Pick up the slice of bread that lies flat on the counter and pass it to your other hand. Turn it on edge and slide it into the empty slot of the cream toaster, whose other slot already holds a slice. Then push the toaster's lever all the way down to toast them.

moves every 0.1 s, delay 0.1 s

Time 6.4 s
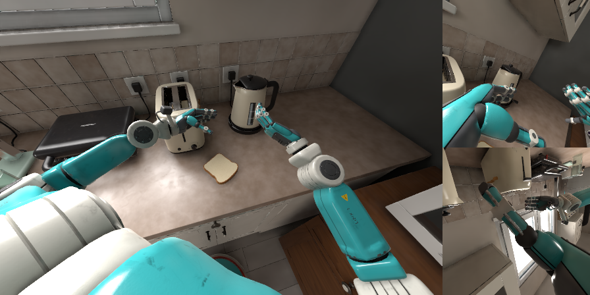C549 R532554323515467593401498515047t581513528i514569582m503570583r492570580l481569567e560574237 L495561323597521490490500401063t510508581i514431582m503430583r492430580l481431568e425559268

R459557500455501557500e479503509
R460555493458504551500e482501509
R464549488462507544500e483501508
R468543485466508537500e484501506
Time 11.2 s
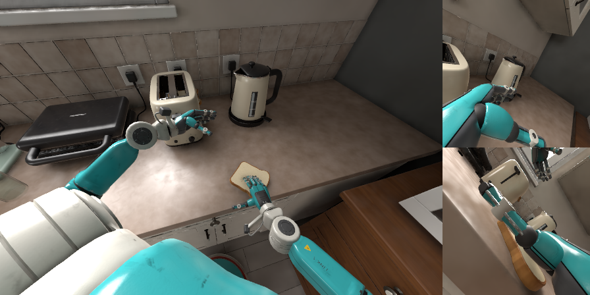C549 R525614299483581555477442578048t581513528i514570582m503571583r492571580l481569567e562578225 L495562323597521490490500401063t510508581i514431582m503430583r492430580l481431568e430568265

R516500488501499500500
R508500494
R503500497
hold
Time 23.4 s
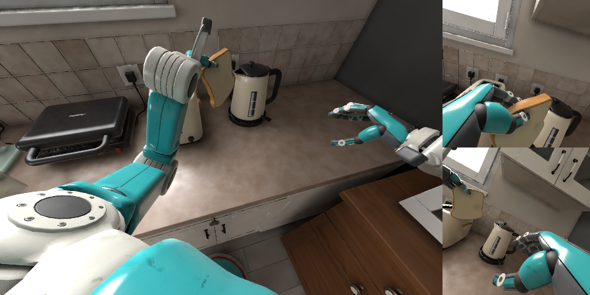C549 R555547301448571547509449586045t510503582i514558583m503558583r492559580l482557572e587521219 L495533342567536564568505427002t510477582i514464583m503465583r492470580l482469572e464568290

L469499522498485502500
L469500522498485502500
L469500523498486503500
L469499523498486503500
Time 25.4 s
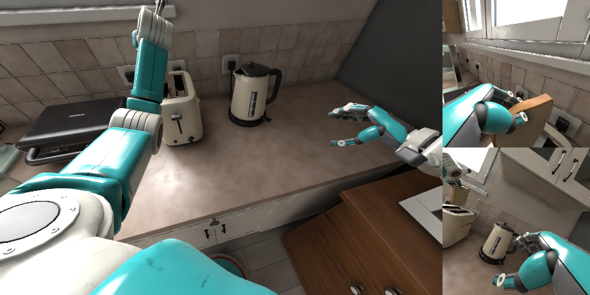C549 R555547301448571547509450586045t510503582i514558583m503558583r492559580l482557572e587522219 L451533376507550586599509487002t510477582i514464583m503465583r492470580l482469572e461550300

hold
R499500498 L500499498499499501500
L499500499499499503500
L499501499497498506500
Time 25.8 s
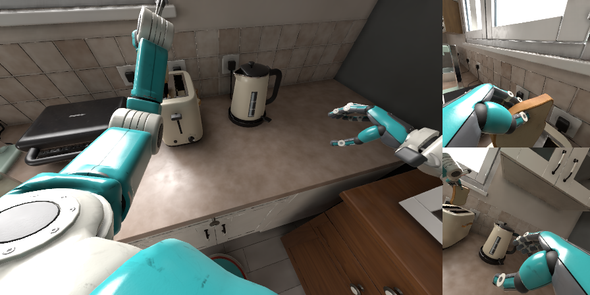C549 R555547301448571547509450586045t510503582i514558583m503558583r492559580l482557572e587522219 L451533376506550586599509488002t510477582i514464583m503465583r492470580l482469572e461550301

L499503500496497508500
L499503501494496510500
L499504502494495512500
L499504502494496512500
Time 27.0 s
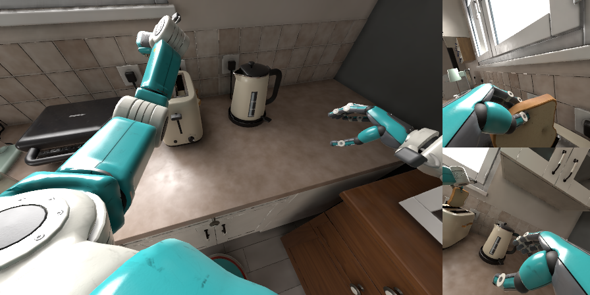C549 R555547301448571547509450586045t510503582i514558583m503558583r492559580l482557572e587522219 L450536378483561578594534494002t510477582i514464583m503465583r492470580l482469572e464545302

L500499497
L500499496
hold
hold
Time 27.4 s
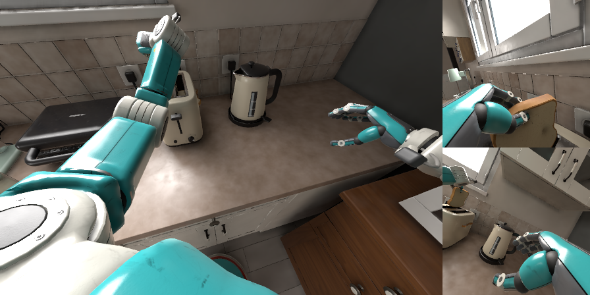C549 R555547301448571547509450586045t510503582i514558583m503558583r492559580l482557572e587522219 L450536378483561578594534494002t510477582i514464583m503465583r492470580l482469572e464545302

hold
hold
hold
hold
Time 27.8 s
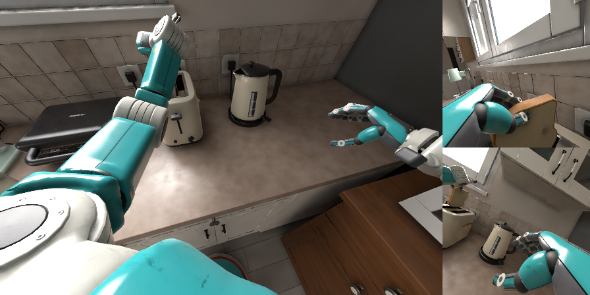C549 R555547301448571547509450586045t510503582i514558583m503558583r492559580l482557572e587522219 L450536378483561578594534494002t510477582i514464583m503465583r492470580l482469572e464546302

L499500497500498500500
L498500497500496500500
L497499496500493500500
L497501496500491500500
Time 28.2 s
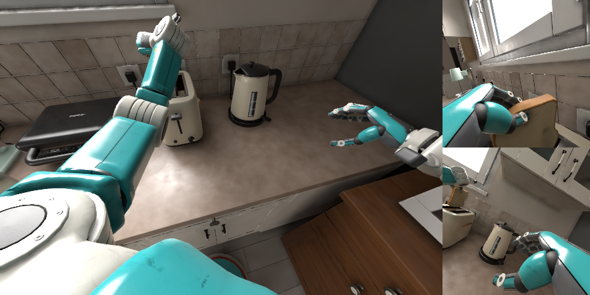C549 R555547301448571547509450586045t510503582i514558583m503558583r492559580l482557572e587522219 L450537378480561577594534497002t510477582i514464583m503465583r492470580l482469572e464545302

L497506496500493500500
L498511496500496500500
L498514497
L497515497499499500500
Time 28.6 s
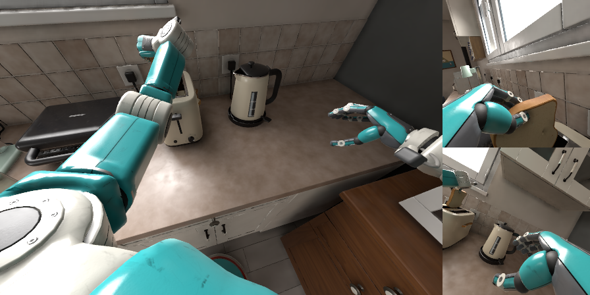C549 R555547301448571547509450586045t510503582i514558583m503558583r492559580l482557572e587522219 L448539377473561575594534506002t510477582i514464583m503465583r492470580l482469572e466544303

L496515496
L496516495
L496515496499500499500
L496515496
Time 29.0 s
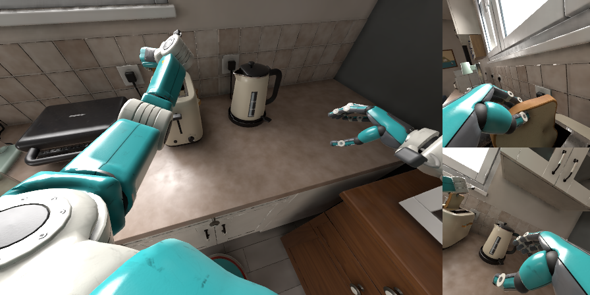C549 R555547301448571547509450586045t510503582i514558583m503558583r492559580l482557572e587522219 L447546377472562574594534506002t510477582i514464583m503465583r492470580l482469572e465547302

L498515496
L499514497
L500512497
L500510497
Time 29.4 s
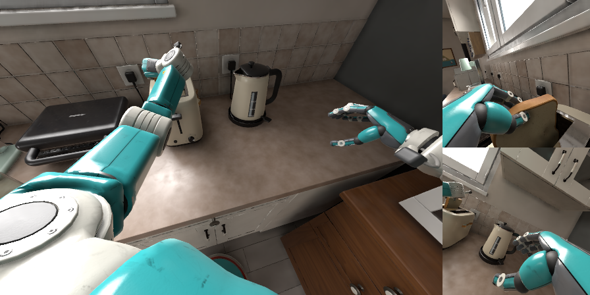C549 R555547301448571547509450586045t510503582i514558583m503558583r492559580l482557572e587522219 L446553377473562573594534506002t510477582i514464583m503465583r492470580l482469572e464550301

L500505497
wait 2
Lt500498500
Lt500503500i500497500m500496500r499494501l499496501
Lt500510500i500488500m500488500r499483502l497484501
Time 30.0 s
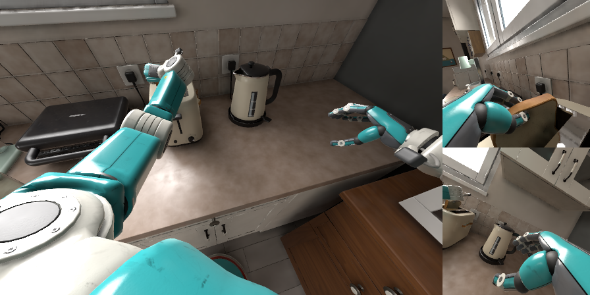C549 R555547301448571547509450586045t510503582i514558583m503558583r492559580l482557572e587522219 L446556377473563573594534506002t510477582i514464583m503465583r492470580l482469572e464551300

Lt500515500i500485500m500486500r499476501l499479500
Lt500513500i500484500m500485500l501480499
Lr501491498
Lr501496499
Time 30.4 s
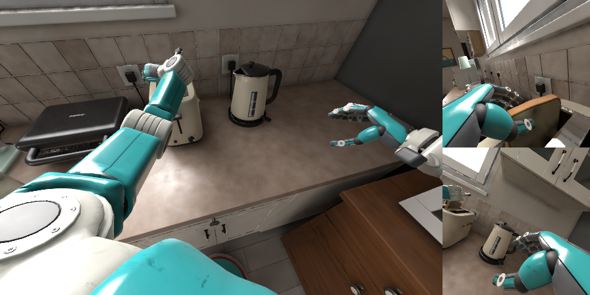C549 R555547301448571547509450586045t510503582i514558583m503558583r492559580l482557572e587522219 L446556377473563573594534506029t510490582i514450583m503451583r490449582l481449573e464551300

hold
hold
hold
hold
L501494494
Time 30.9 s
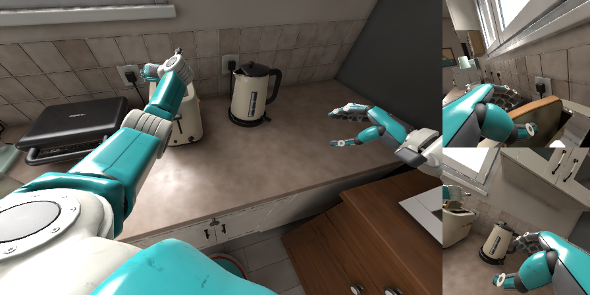C549 R555547301448571547509450586045t510503582i514558583m503558583r492559580l482557572e587522219 L446556377473563573594534506037t510493582i514445583m503446583r491445581l482444573e464551300

L502488490
L503480485500501501500
L505475480499503502500e490505497
L509480475497507505500e486510493
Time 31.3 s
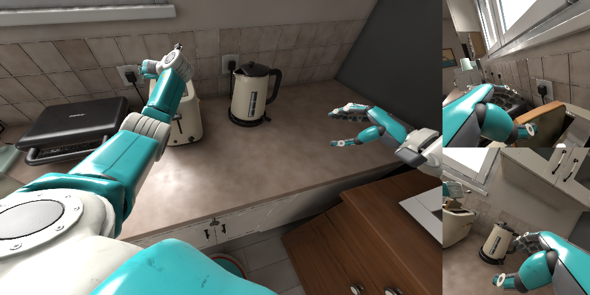C549 R555547301448571547509450586045t510503582i514558583m503558583r492559580l482557572e587522219 L447551374473562573594534506037t510493582i514445583m503446583r491445581l482444573e463553299

L512489472496511509500e484516489
L514498472496513511500e483517487
L514502473495514511500
L514504474495514511500
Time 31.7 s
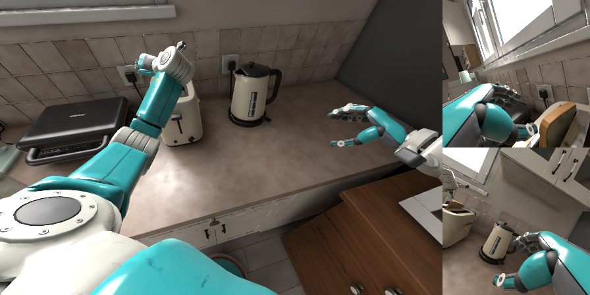C549 R555547301448571547509450586045t510503582i514558583m503558583r492559580l482557572e587522219 L452546364476563574589545491037t510493582i514445583m503446583r491445581l482444573e455560295

L514504474495514511500
L514504474495514511500
L514504475495514512500
L514504475495514512500
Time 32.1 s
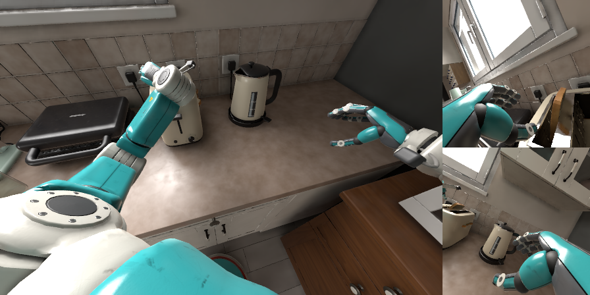C549 R555547301448571547509450586045t510503582i514558583m503558583r492559580l482557572e587522219 L458548353481565573576557469037t510493582i514445583m503446583r491445581l482444573e447564288

L514504475495514511500e484499490
L513504475495514511500
L513505476495514511500
L511509479495514511500
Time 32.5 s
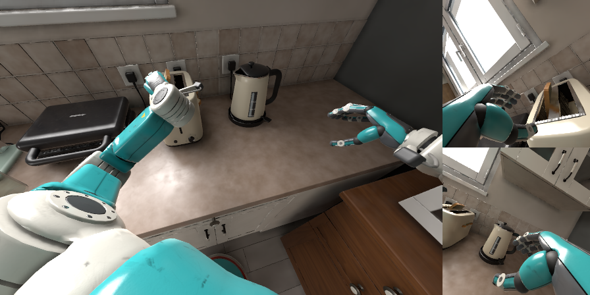C549 R555547301448571547509450586045t510503582i514558583m503558583r492559580l482557572e587522219 L464550343485567572557566451037t510493582i514445583m503446583r491445581l482444573e440564284

L508513484495514511500
L505520491495514512500
L502525497495514511500
L500528500496513510500
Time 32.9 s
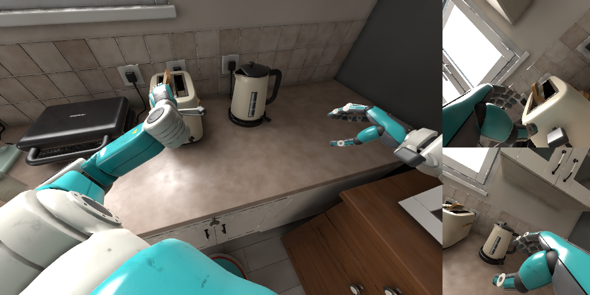C549 R555547301448571547509450586045t510503582i514558583m503558583r492559580l482557572e587522219 L468556337488570570533570436037t510493582i514445583m503446583r491445581l482444573e433563278

L499527502496511509500e487492491
L498520501497508507500
L498512500498505504500
L499505499499503502500
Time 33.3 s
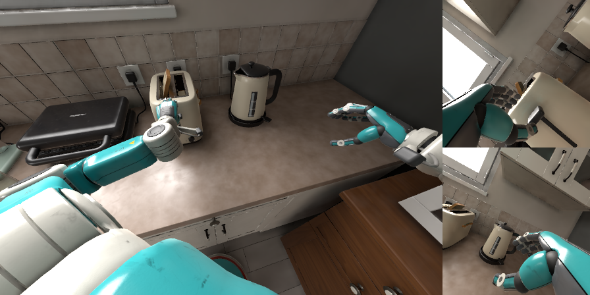C549 R555547301448571547509450586045t510503582i514558583m503558583r492559580l482557572e587522219 L468567337489573568513569429037t510493582i514445583m503446583r491445581l482444573e428560274

hold
hold
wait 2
L499499500
hold
